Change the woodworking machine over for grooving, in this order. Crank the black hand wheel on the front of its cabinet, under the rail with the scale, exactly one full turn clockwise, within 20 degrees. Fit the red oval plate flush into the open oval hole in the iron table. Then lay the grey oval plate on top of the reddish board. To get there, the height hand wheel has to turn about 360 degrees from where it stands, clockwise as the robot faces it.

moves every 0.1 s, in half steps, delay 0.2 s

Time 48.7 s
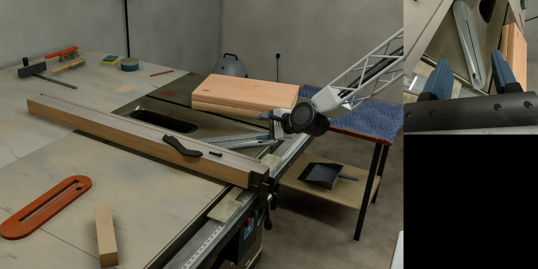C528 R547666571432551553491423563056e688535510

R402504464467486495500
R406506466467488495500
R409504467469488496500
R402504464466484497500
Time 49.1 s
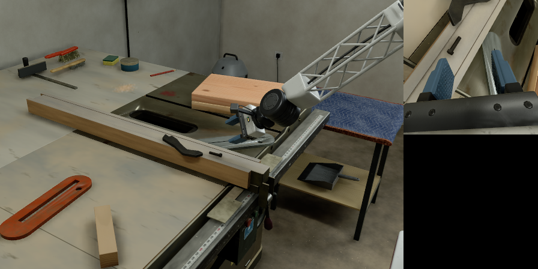C528 R525667563431565531481442579056e673533514

R387502459461482499500e414522523
R374502453457480502500e403532526
R370502451456476503500
R370500451455474505500
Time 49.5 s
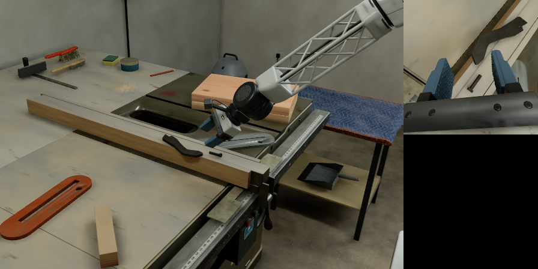C528 R503667554430571505471465589056e655537519

R371500454456476508500
R373500454460476510500
R373502454467474509500
R373502454475472506500
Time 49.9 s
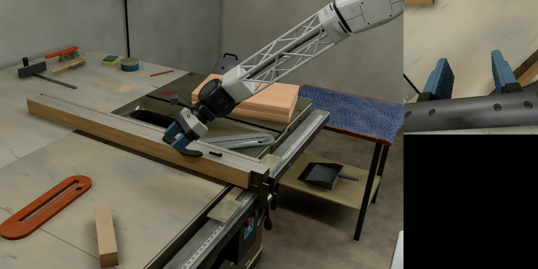C528 R476666544429564471456491589056e633547525

R376502458485472504500
R380504460490472502500
R383504461493474501500
R387506463496476500500
